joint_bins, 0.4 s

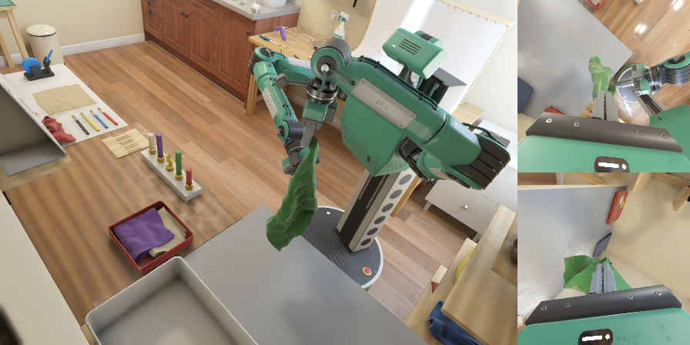R joints 101 17 -102 107 88 -11 -117, 499 211 1053, 6 93 -37, -59 33 74, 2. L joints 134 36 -105 80 123 -107 7, 583 235 1272, 0 -1 -100, -62 -79 0, 2. Torso joints 572. Base. Camera 983 761 1727, -35 -65 -67, -92 36 14

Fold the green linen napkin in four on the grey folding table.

153 119 128 129 146 93 142 0 123 131 122 129 125 134 156 0 128 128 128 128
